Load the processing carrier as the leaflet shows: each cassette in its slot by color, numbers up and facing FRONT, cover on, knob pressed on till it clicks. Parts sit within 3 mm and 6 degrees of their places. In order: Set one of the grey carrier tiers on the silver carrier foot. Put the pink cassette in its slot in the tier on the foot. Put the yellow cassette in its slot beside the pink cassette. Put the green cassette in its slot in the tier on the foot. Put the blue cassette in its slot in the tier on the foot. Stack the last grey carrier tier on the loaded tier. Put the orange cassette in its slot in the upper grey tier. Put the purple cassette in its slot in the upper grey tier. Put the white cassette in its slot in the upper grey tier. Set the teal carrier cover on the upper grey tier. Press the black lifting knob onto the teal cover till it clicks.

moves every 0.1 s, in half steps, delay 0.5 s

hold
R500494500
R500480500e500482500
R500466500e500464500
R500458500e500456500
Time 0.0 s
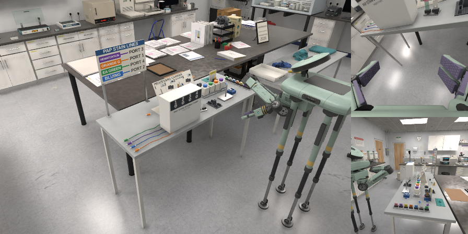C533 R622753638416551521543538582120e644711710

R500464500e498460499
R500474500e498470499
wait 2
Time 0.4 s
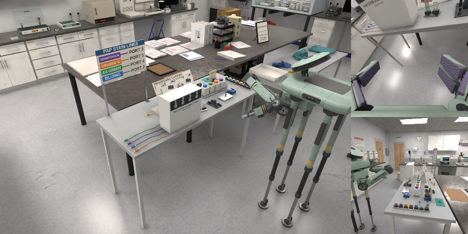C533 R622750638416551521543538582120e645710710

hold
hold
hold
R499496502490504494460
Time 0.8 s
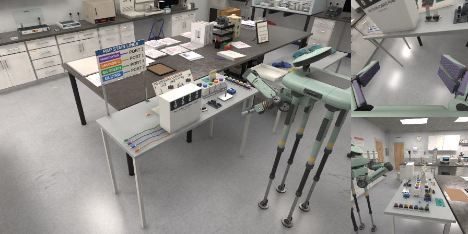C533 R622743638416551521543538582120e644701710

R495492505481508488460
R491494512474512484460e507524537
R486500520471516480500e521510548
R481506525471516480500e524516550
R476512528471518480500
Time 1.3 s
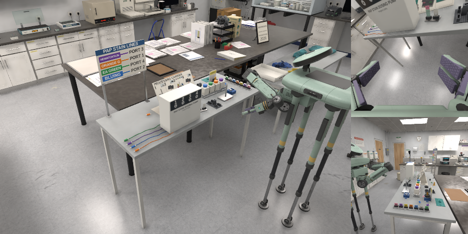C533 R622743638416551521543538582120e644701710

R473518533473520482460e512540551
R472518537473520482460e531520552
R473520541473522482460e533520554
R472522546474524484460
